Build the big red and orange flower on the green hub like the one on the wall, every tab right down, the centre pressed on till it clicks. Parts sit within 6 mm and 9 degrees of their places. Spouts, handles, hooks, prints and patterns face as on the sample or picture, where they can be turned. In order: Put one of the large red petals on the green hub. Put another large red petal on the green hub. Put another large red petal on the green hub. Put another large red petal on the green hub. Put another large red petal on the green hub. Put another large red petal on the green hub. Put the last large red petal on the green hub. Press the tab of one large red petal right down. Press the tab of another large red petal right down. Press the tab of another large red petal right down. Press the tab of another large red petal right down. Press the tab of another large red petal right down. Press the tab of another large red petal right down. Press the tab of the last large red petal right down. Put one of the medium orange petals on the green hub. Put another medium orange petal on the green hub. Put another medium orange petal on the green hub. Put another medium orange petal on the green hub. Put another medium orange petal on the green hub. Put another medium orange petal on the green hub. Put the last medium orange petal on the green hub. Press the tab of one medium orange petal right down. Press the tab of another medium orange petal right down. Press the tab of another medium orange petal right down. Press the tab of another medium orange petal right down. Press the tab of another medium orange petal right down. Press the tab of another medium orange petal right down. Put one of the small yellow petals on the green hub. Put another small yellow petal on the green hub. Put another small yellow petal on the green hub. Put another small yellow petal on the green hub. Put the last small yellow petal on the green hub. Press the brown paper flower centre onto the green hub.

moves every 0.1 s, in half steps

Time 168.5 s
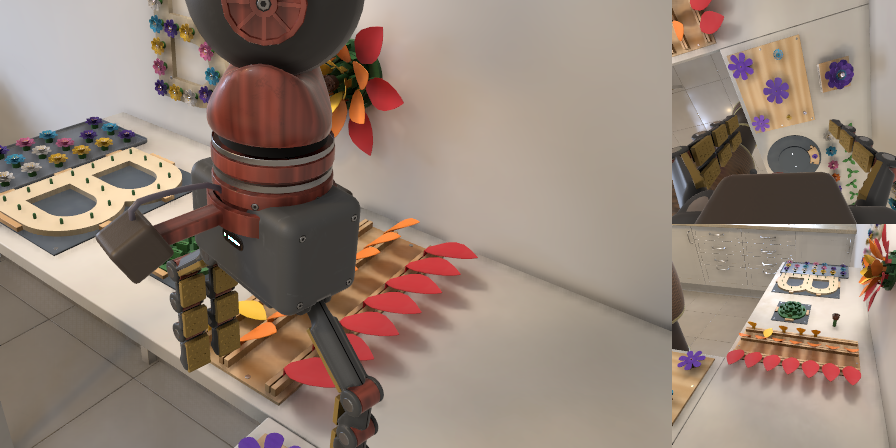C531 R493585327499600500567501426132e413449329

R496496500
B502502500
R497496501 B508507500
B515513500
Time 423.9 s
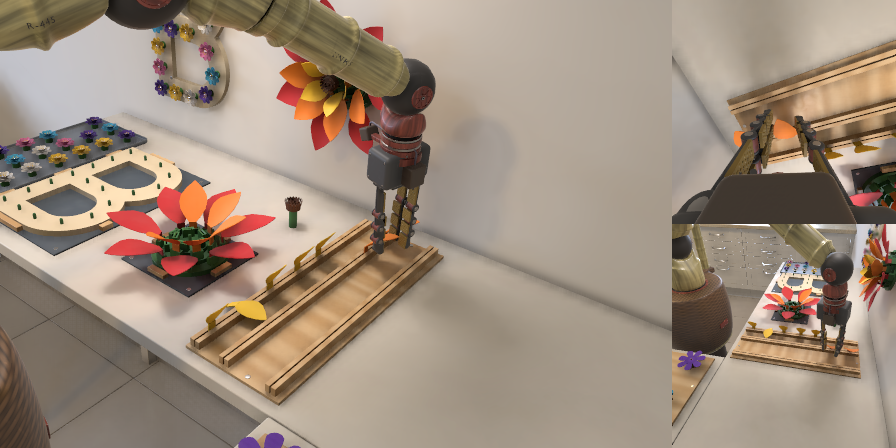C531 R530646486500600509421506439035e447534429

R489454499500492500500
R471430500499472497500
R452420499499452497500
R436416499501434498500
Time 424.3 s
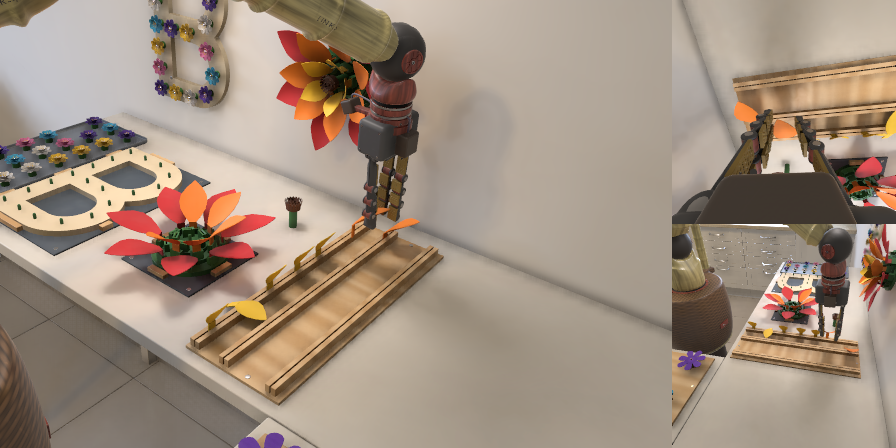C531 R523632486500600509439507421035e441525427

R425422500500422500500
R418440501498414499500
R413458501498408499500
R410476499500406500500
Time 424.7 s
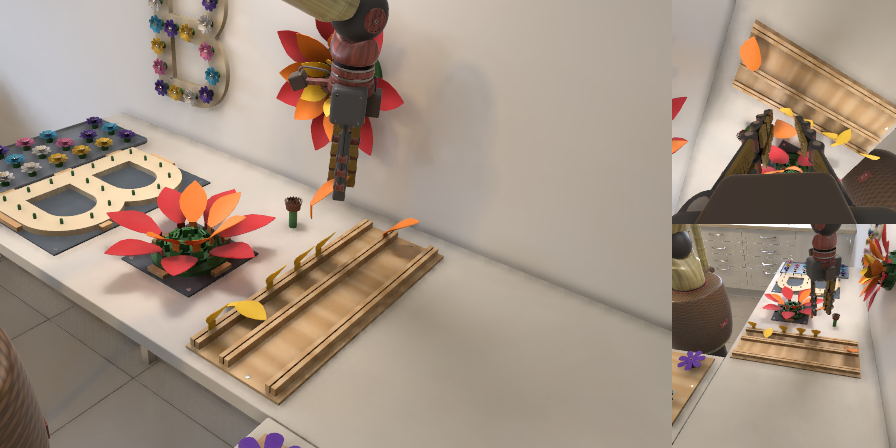C531 R505620486496600508500508400035e430514423

R410484499500406500500
R410492499499404502500
R411498500499404502500
R411500500501406503500
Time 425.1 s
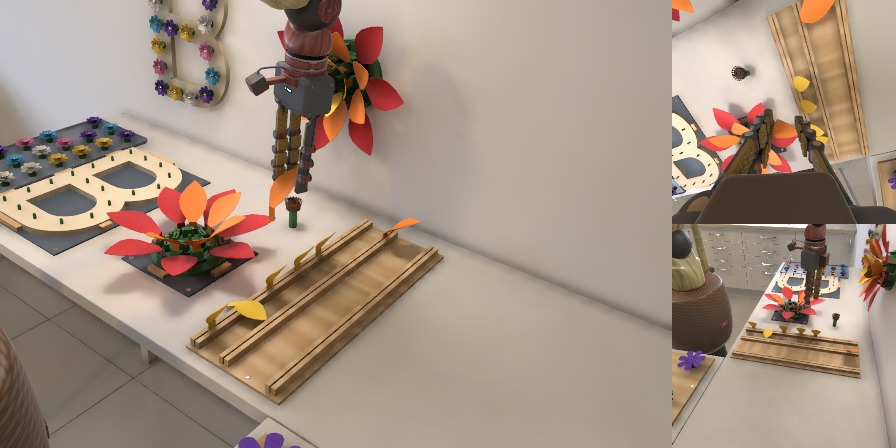C531 R486619486492600504566508425035e419508422

R411498500501406503500
R412496498501406503500
R412496498501406503500
R412498498501406503500
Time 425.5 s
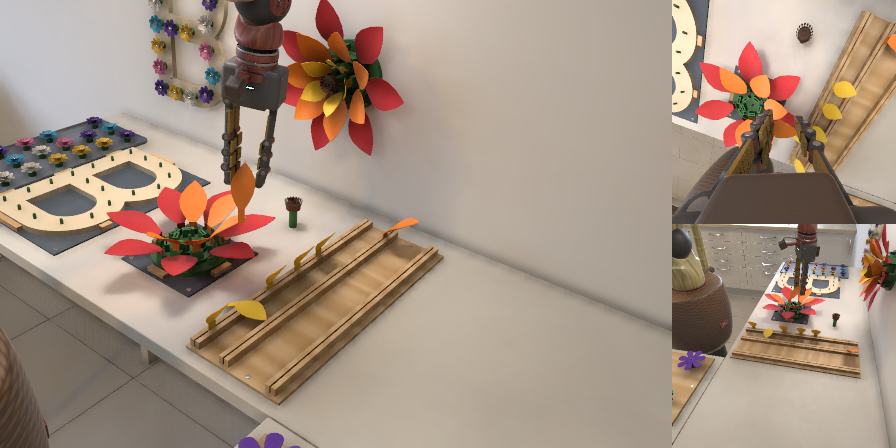C531 R469619487490600499597509478035e410503420

R412498498501406503500
R412498498501406503500
R413500496501406503500
R415506497500406504500
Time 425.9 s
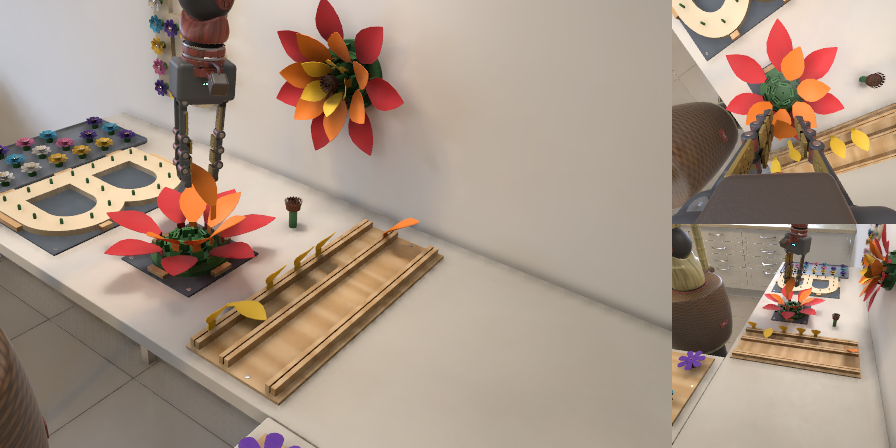C531 R447620487493599492583510555035e399500418

R415514497498408504500
R416524500499410502500
R419534499499412502500
R430540498498424504500
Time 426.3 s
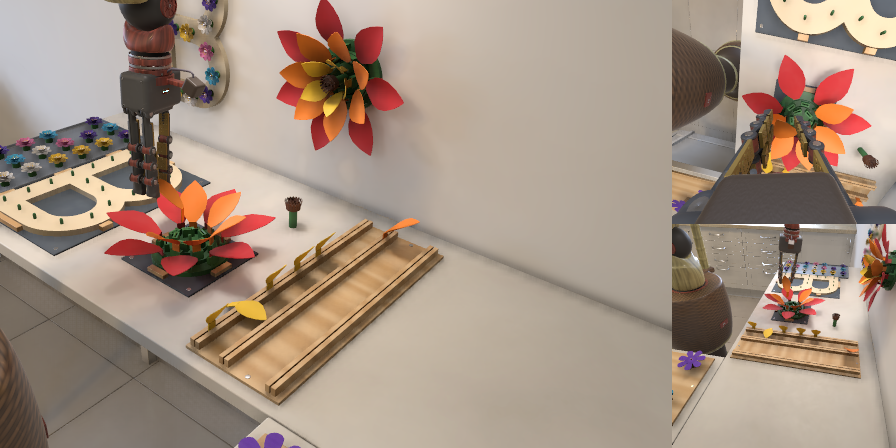C531 R429626487499599488530512594035e391499418

R444542498500438504500
R466536497501460503500
R482528496502480501500
R493514497
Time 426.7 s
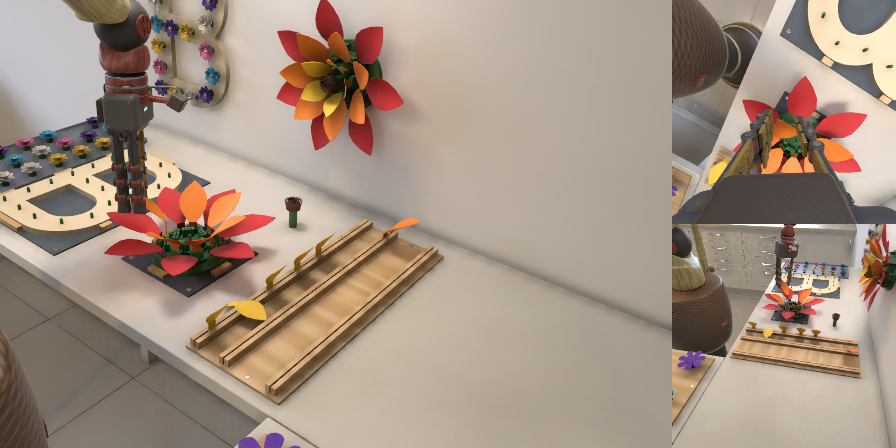C531 R423634487501599488504512599035e389501420

R497504496
R501498498500500500500
hold
hold
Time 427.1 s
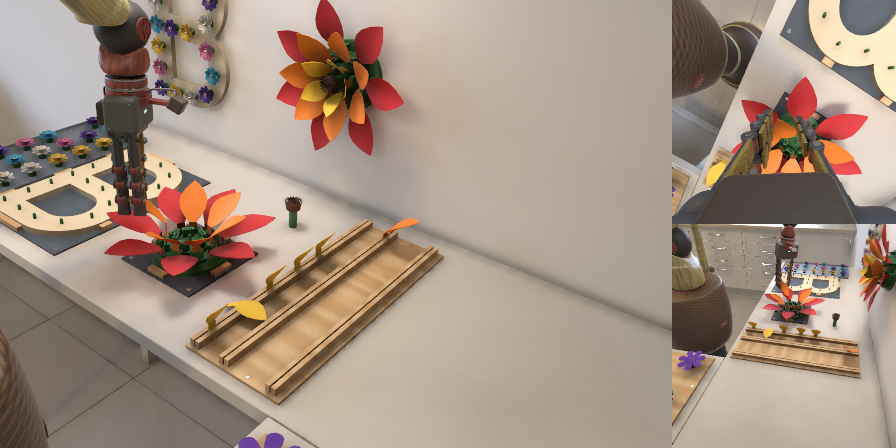C531 R423635487501599487504512599035e389501420

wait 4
R501498494
hold
R502496496
Re500518500
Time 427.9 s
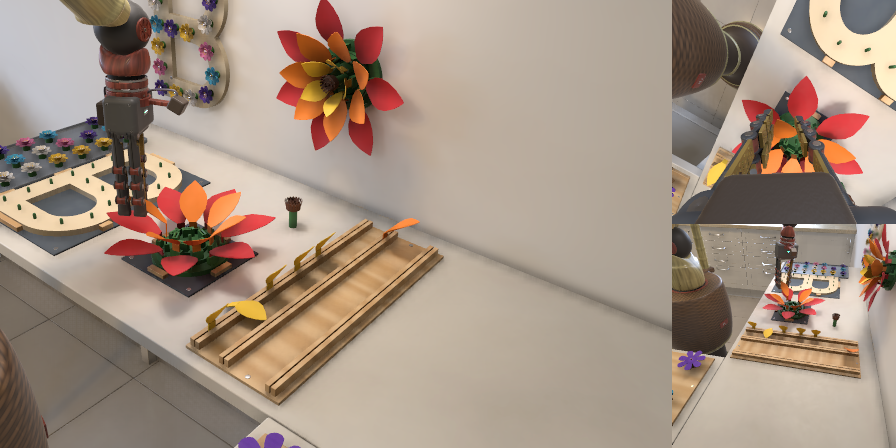C531 R423635487501599487504512599035e389501420

Re500518500
hold
hold
hold
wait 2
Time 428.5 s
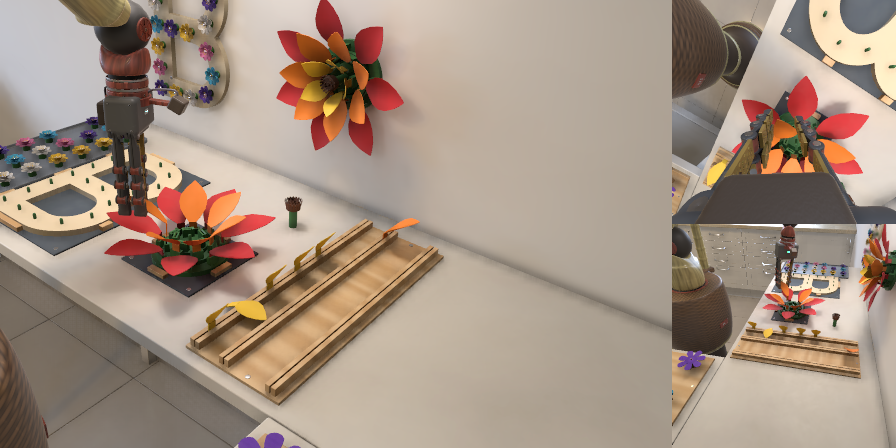C531 R423635487501599487504513599035e389502419

R497500496502498501500
R498504495502496501500
R498506495
R499508497
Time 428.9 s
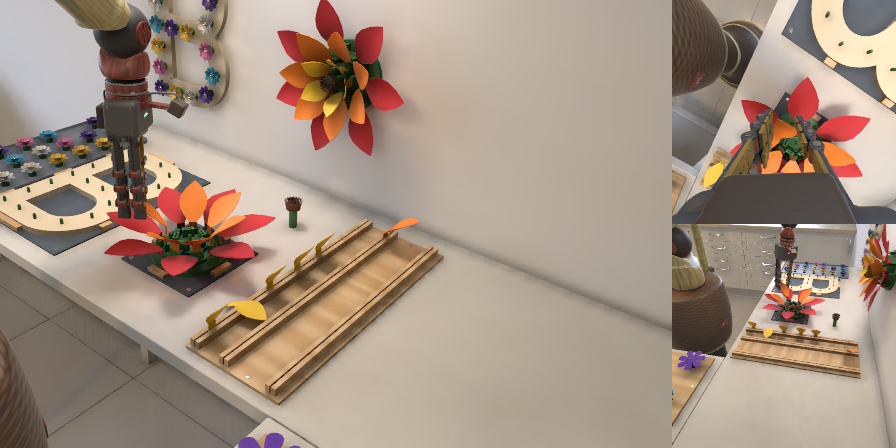C531 R423636487500599488502512599035e389502419

R499506497
R499504497
R499502497
R500504496
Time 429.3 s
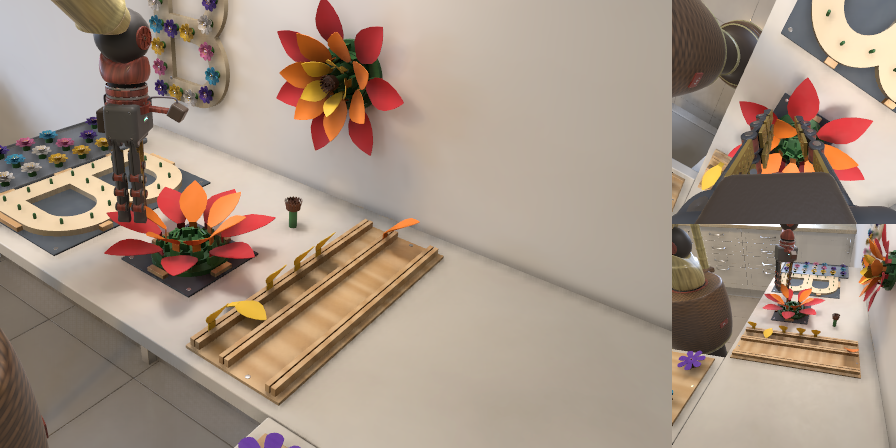C531 R423638487500599488503512599035e389503420

R500504496
R499504497
R499506497
R499506497
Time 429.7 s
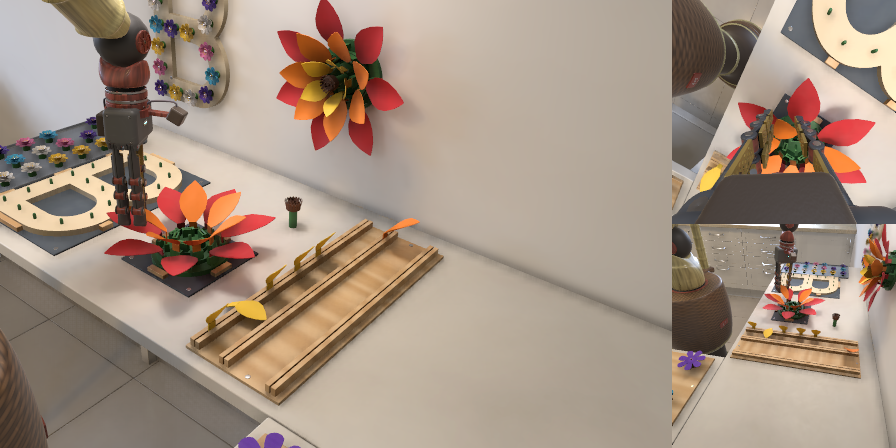C531 R422640487500599488503512599035e390504421

hold
hold
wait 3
R502500496499500502500
R502502496498500504500
